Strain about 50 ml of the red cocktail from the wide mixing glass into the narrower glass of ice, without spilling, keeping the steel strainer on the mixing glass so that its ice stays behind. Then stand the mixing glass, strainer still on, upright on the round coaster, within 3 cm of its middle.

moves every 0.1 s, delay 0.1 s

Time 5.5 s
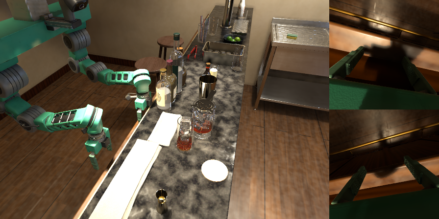C538 R429702421500600500533500594104e346668454 L472701492500600500533500594104e400660549

hold
R500498500 L500498500
R500493500e500493500 L500493500e500493500
R500485500e500485500 L500485500e500485500
R500478500e500478500 L500478500e500479500
R500473500e501475500 L500473500e500476500
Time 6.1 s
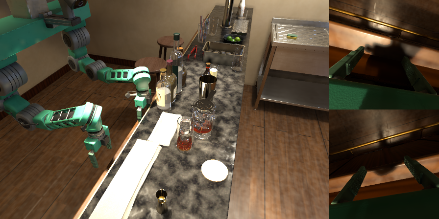C538 R429696421500600500533500594104e346663454 L472696492500600500533500594104e400655549

R500473500e501474500 L500473500e500474500
R500474500e500475500 L500474500e500475500
R500476500e500476500 L500476500e500476500
R500477500e500476500 L500477500e500476500
R500477500e500476500 L500477500e500476500
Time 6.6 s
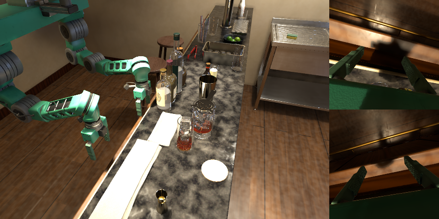C538 R429683421500600500533500594104e346650454 L472683492500600500533500594104e401642549

R500476500e500476500 L500476500e500476500
R500476500e500476500 L500476500e500476500
R500476500e500476500 L500476500e500476500
R500479500e500478500 L500479500e500477500
R500485500e499482500 L500485500e499481500
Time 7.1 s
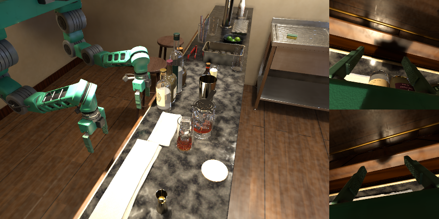C538 R429671421500600500533500594104e346639454 L472671492500600500533500594104e400630549

R500493500 L500493500
hold
hold
hold
hold
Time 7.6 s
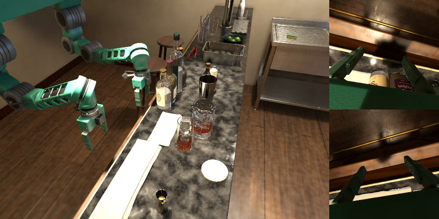C538 R429670421500600500533500594104e346636454 L472669492500600500533500594104e400628549

hold
B500498502
B499492509
B497483520
B495473531
B494464541
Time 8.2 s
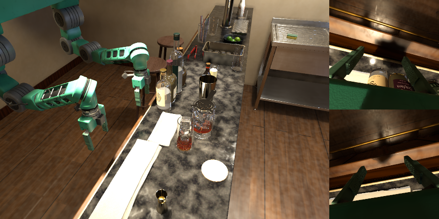C538 R431670420500600500529500596104e346636448 L471669493500600500529500596104e395628546

B493456550
B493449558
B492443565
B492439570
B492435575
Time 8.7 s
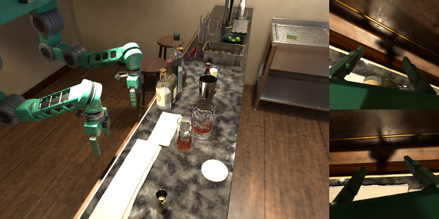C538 R438670413500600500508500600104e350636421 L462669493500600500508500600104e375628528

B492433577
B492433577
B492433577
B492435575
B492439571
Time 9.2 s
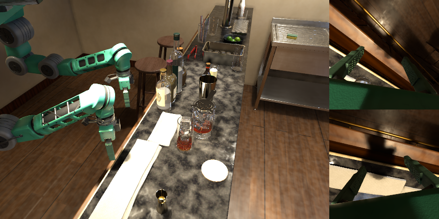C538 R450670407500600500479500598104e363636390 L449669490500600500479500598104e357628499

B492443566
B493449558
B494457549
B495465540
B496474531
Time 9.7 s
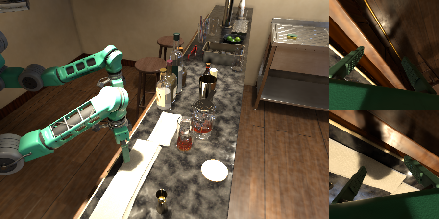C538 R460670405500600500458500591104e378636370 L441669486500600500458500591104e349628475

B497483520
B498492510
hold
hold
hold
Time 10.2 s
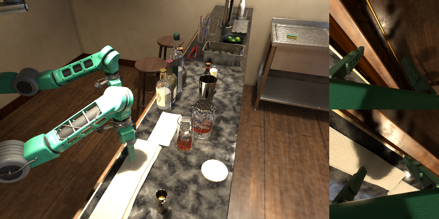C538 R462670405500600500453500588104e381636367 L439669485500600500453500588104e348628471

hold
hold
hold
R501498501499499499500 L503497500501502499497
R503497502498497498500 L506493500502505499490
R506494504496494497500e505501504 L510487500504510498500
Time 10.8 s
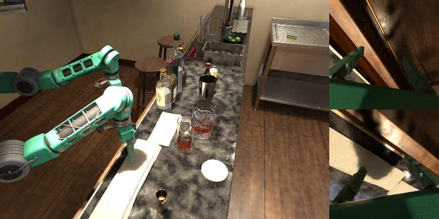C538 R462669405501600499452501588104e381636367 L440669485501600501455500589104e349627471

R509493505494491496500e507502506 L514482500506514497478
R512490507492488495500e509499508 L519475501508519496500e511492497
R514489508490485494500e510498509 L524469502510523495472e514494496
R516489508488484493500 L526466503510525495500e513492497
R516490508487484493500 L526465504511527495476e514490497
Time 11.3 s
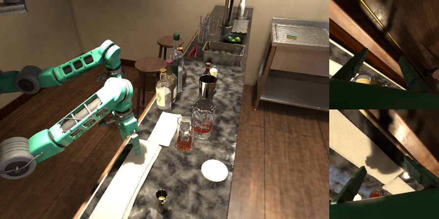C538 R468665408510599487437516576104e386635371 L449657485509599512483489598075e354624470

R517491509486483493500e508499511 L525464505511527496500e511485498
R517492509486483493500 L525464505511528496481
R517493509485483494500 L524464506511527496500
R517493509484483494500 L525463504511528496479
R517494509483483494500 L525464503512527497500
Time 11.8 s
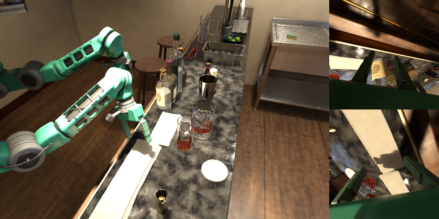C538 R476661413528591469422540548104e389634377 L461639488524594523528471591041e360616469

R517494509483483494500 L524464501512527497479
R517494510482484495500 L524465498512527497500
R517494511482484495500 L524465494513527497483
R517493512481483495500 L525465490514527496500
R517493512481483495500 L525465485513527496489
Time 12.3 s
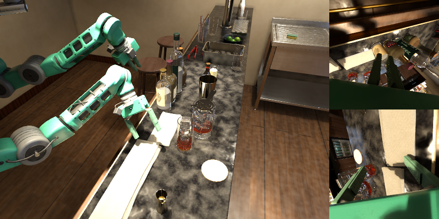C538 R485658418547575454418556509104e391634382 L474621487540587528564452560007e365610467

R517493513480483495500e500503505 L525466480513526496500e507485494
R518492515479483495500e500500508 L525466475514526496500e503491496
R518491516478483495500e500500507 L524468468514527496500
R518491516478483495500e500502506 L523471462513526496500e505496494
R518491518477482495500 L522472454513526495500
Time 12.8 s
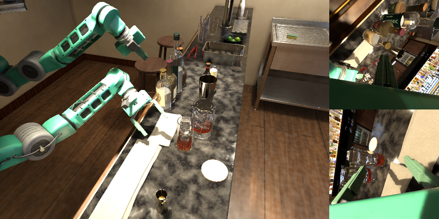C538 R493654425567552447427558464104e391634387 L486605475557578524578439513000e369604463

R518491519476482495500 L520477449513526495500
R518490520476483495500 L517482443512526496500
R520489520476483495500 L514488440512526496500
R520490520476483495500 L510496439511525496500
R519491521476483495500 L506506440510525497500
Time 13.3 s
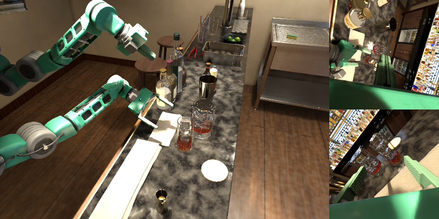C538 R503649435585525454448539424104e391636389 L495596448570570512569436466000e372602455

R519491520476484496500 L501514444510523498500
R519492519477485496500 L498521451509521499500
R517493515480487496500 L496524461508518500500
R514495512484489497500 L495522470506515501500
R510496508488493498500 L496519481504510501500
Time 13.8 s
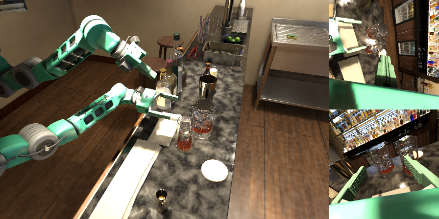C538 R512645444596504471471509405104e392638388 L495604424573568497550444434000e369607450

R507497506493495498500 L497513489503506500500
R504498503497497499500 L498508496501503500500
R501499501 L499502498
hold
hold
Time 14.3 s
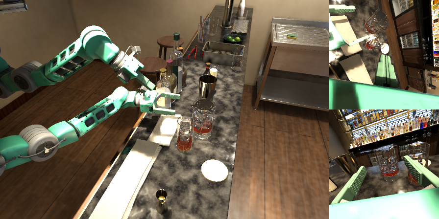C538 R514644446597500477477500403104e392638388 L494609419572569493544446429000e368609449

hold
R505502499500502500500
R511504499500504500500
R520506498500506500500e508498508 Le496490502
R526509497500507500500
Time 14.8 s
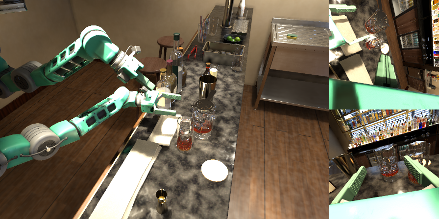C538 R517645446597500474474500403104e396638391 L494609419572569493545446429000e368608450

R530511494500508500500
R530510493500507500500
R529509490500506500500
R527510490500504500500
R525508491500503500500
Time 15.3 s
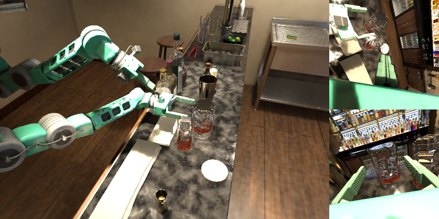C538 R531650442593500462462500407104e409633400 L494609419572569493545446429000e367607450

R523507491
R522506491
R521505491
R520505491
R519503492500499501500
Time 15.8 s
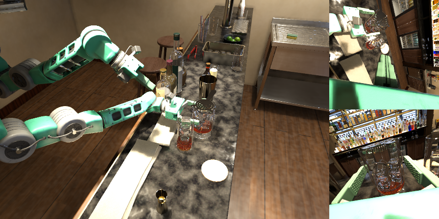C538 R543653438592500461461500408104e417629402 L494609419572569493545446429000e367607450

R517503494500498501500e508500498
R514502494500498500500e506503497
R510502496500498500500
R507500497
hold
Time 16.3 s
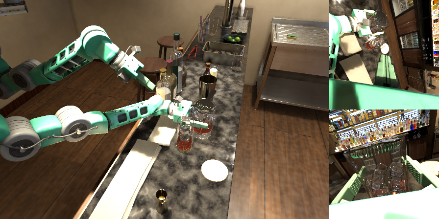C538 R550654435593500463463500407104e420629401 L494608419572569493545446429000e367607450

hold
hold
R500500501500500500460
R501500501500500500460
R500500500500500500460
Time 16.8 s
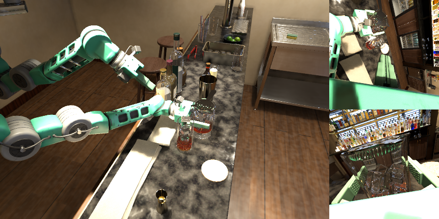C538 R551654435593500463463500407104e420629401 L494609419572569493545446429000e367607450

hold
hold
R500500500500500500460
R501500500500500500460
R500500500500500500490
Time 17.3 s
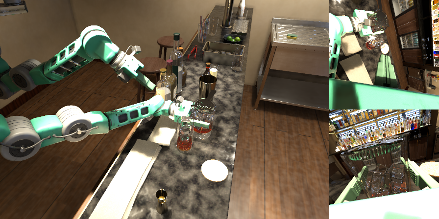C538 R550654435593500463463500407093e420629401 L494609419572569493545446429000e367607450

R500500500500500500490
R500500500500500500490
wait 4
R500498500
R500495500
R500490500
R501484501
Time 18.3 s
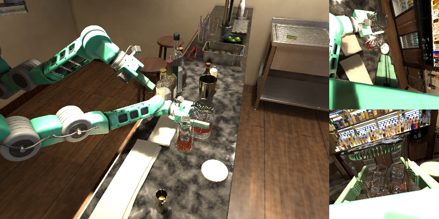C538 R550654435593500463463500407093e420629401 L494609419572569493545446429000e367607450

R502476502 L501500500
R502471501 L502500500501500500500
R501468501501500499500
R500466501
R500465502503500498500 L502500500
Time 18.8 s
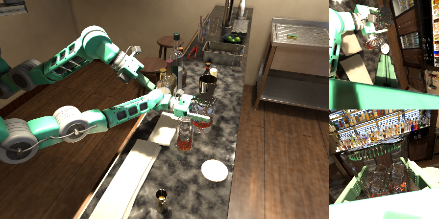C538 R550643435593500463463500407093e418628400 L494609419572569493545447428000e368607450

R499463502505500497500 L503500500
R499461502507500496500 L504501499500499500500
R498461502510500496500 L505501499
R496466503513501495500 L506502499
R495471503514501494500 L507503499
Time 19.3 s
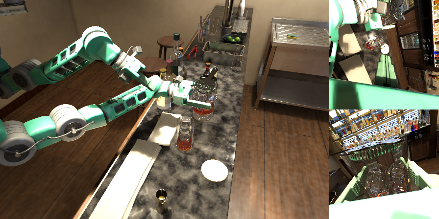C538 R549626436593500463464513408093e417625400 L495609419572569494545447429000e369606449

R494480504515501493500 L509503498500499500500
R493487504516500492500 L511504498
R493497504517500492500 L512504497
R492503503516500493500 L513504498
R492509502516501493500 L514505497500499500500
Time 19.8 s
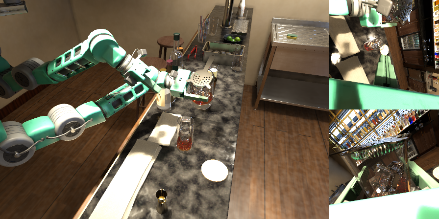C538 R545619438593499463466542416093e415627400 L500611418572569495546447429000e373604448

R492512501516501493500 L515506497
R493514500517501493500 L516506496
R493515499516501493500e497505499 L518505496500499499500e512497496
R494515497516501492500 L518506496
R494512495516500492500 L518507496
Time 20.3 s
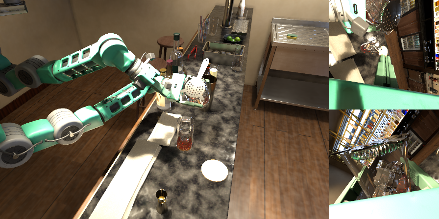C538 R541627438592499461472567432093e412631399 L508615416572569496547447430000e378602446

R495509493516500493500e496507496 L518506496e513494496
R496505492516500494500e497503497 L518506497500499500500e514496496
R498501492514500494500 L516505497e512495496
R498498492511500495500 L514504498
R499498494507500496500 L509503498
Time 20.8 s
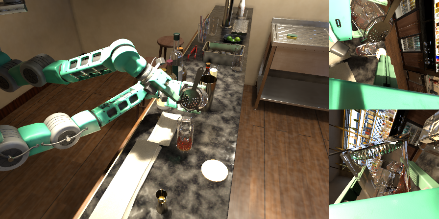C538 R539631434592499461480585451093e410635396 L516618415572570497548447430000e385598444

R500496496505501497500 L506501499
Re500511499 L504501499
R500497499502500499500 L502500500
hold
hold
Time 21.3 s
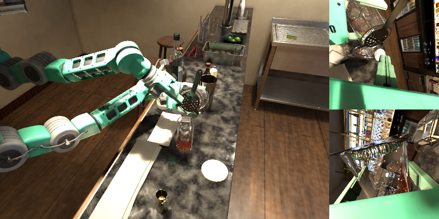C538 R538631433592499460482588457093e409637396 L519619414572569497548447430000e385597444

hold
hold
hold
R502497501 L501499500
hold
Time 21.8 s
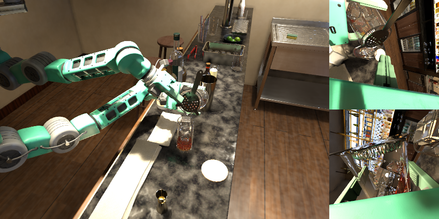C538 R538631433592499460482588456093e409637396 L518619414572569497548447430000e385597444

hold
L501500500
hold
hold
hold
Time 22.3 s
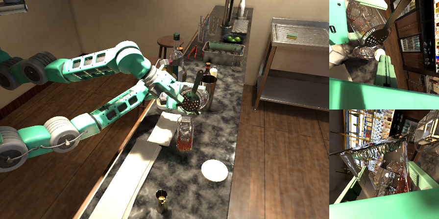C538 R539630433592499460482588456093e409637396 L519619414572569497548447430000e386597444

hold
hold
hold
hold
hold
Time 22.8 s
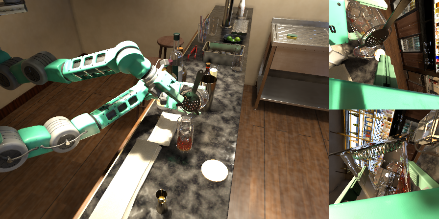C538 R539630433592499460482588456093e409637396 L519619414572569497548447430000e386597444

hold
hold
hold
hold
hold
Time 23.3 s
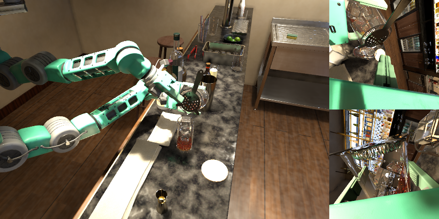C538 R539630433592499460482588456093e409637396 L519619414572569497548447430000e386597444

hold
hold
hold
hold
hold
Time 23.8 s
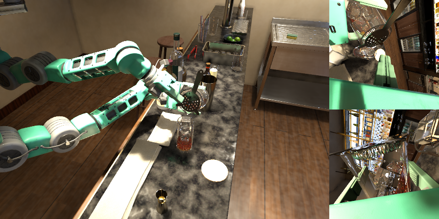C538 R539630433592499460482588456093e409637396 L519619414572569497548447430000e386597444

hold
hold
hold
hold
hold
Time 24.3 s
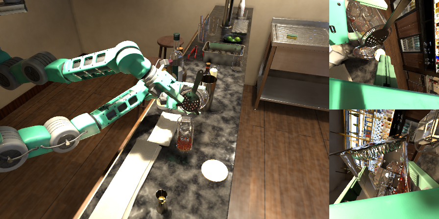C538 R539630433592499460482588456093e409637396 L519619414572569497548447430000e386597444

hold
hold
hold
hold
hold
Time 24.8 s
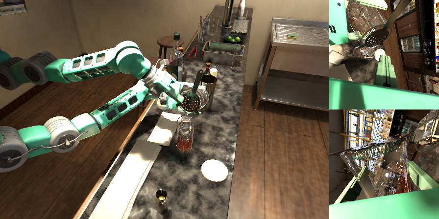C538 R539630433592499460482588456093e409637396 L519619414572569497548447430000e386597444

hold
hold
R501498500502500499500 L502500501
R501497499503500499500 L503501502
R500496499505500498500 L505502504
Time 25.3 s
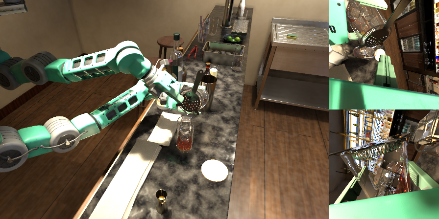C538 R539631433592499460483589457093e410637396 L519619414572569497548447430000e386597444

R500495498507500497500e499499500 L506502504e503503501
R500495498508500496500e500498499 L506503505e504505501
R500494498508500496500e500497499 L506504505501499500500e504505501
R500494498507500497500 L505503504e503502501
R500494498506500497500 L505502503500500499500e502500501
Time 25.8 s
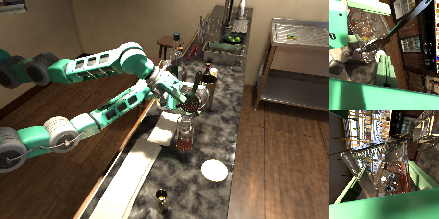C538 R538629432592499460487594467093e409636395 L521621417572570498549448430000e388598445

R500495498506500498500 L504502503
R500495499505500498500 L503502503
R500496500504500498500 L503500501
R500496499503500498500 L502500501
R500496499503500498500 L501501501
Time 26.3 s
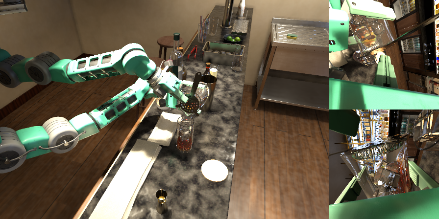C538 R538628431592499460490596474093e409636395 L523622418572569498548447430000e388597445

L501501501
R501497500502500499500 L502500501
R501496500503500499500
hold
R500496499503500499500 L501500500
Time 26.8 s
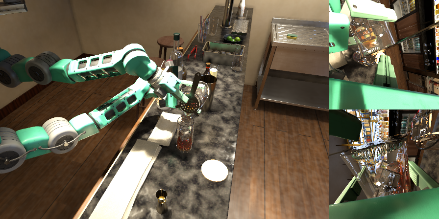C538 R538627431592499460491597478093e409637395 L523622418572569498548447430000e388597445

hold
R500497499502500498500
R501497500502500498500
R501497500503500499500
R501496500503500499500 L500499499
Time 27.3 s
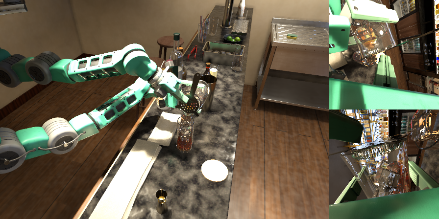C538 R538626431592499460493598480093e408637395 L523622418572569498548447430000e389597445

hold
R500497499502500499500
R500497499503500499500 L500500499
hold
R500496500503500498500 L500499499
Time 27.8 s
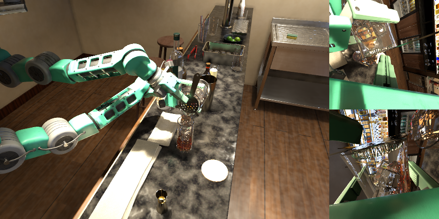C538 R537626430592499460494598483093e408637394 L523622418572569498548447430000e388598445

R500496500e502508502
R500496500502500499500 L500499499
R501497499502500499500
R501496499503500499500
R501497499503500499500 L501499499
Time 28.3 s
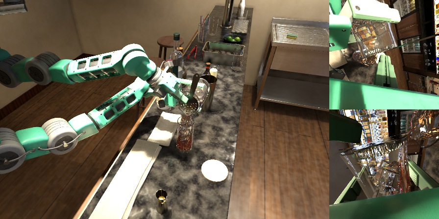C538 R537625430592499460495599486093e408637394 L523622417572569498548447430000e388598445

hold
R500497499502500498500 L500499499
R500497499503500498500 L500500499
R500497499
R500497500502500499500 L500499499
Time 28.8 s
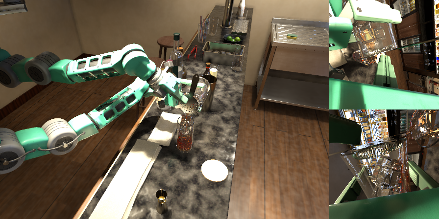C538 R537625430592499460497599489093e408637394 L523622417572569498548447430000e388598445

R500497500502500499500 L500499499
R500497500503500499500
R501497499 L500500499
R501496499502500499500
R501496499502500498500 L500499499
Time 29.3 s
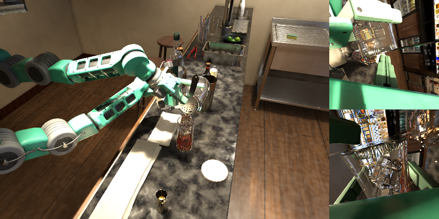C538 R537624429592499460497600492093e408637394 L522622416572569498548447430000e388598445

R500497500503500498500
R500498500e502508502
Re502507502
Re502507502
hold
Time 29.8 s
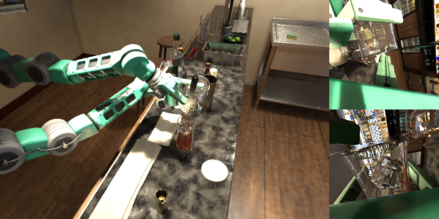C538 R537624429592499460499600494093e408638394 L522622416572569498548447430000e388598444

hold
hold
hold
hold
hold
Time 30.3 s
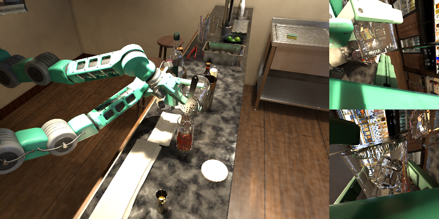C538 R537624429592499460499600494093e408638394 L522622416572569498548447430000e388598444

hold
hold
hold
hold
hold
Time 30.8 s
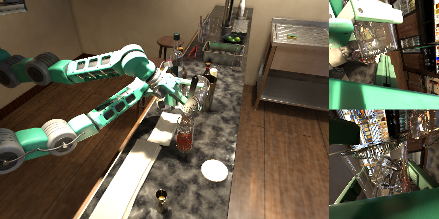C538 R537624429592499460499600494093e408638394 L522622416572569498548447430000e388598444

Re502505502
hold
hold
Re502504502
Re502504502
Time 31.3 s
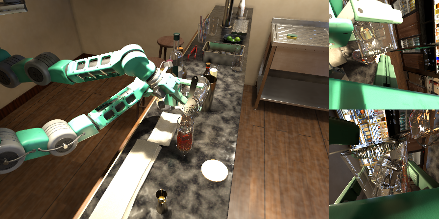C538 R537624429592499460499600494093e408639394 L522622416572569498548447430000e388598444

Re501504501 Le500499500
hold
hold
hold
R501497500
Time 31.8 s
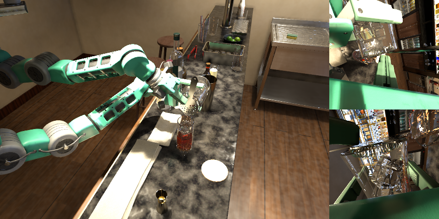C538 R537624429592499460499600494093e408640394 L522622416572569498548447430000e388598445

hold
hold
hold
hold
hold
